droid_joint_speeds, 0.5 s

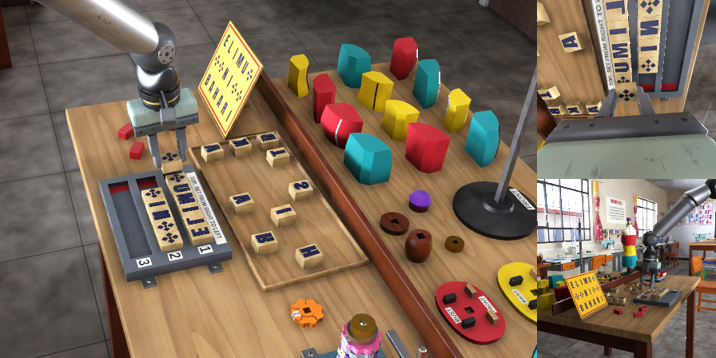R joints -37 31 -12 104 6 42 113, 508 240 859, 9 0 -100, -100 -1 -9, 35. Torso joints 447. Base. Camera 277 -789 1643, 30 73 -62, 94 -34 5

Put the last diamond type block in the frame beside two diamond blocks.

[-0.10, -0.11, -0.02, 0.29, -0.02, -0.21, 0.09, 0.77, 0.000, 0.000, 0.000, 0.000]
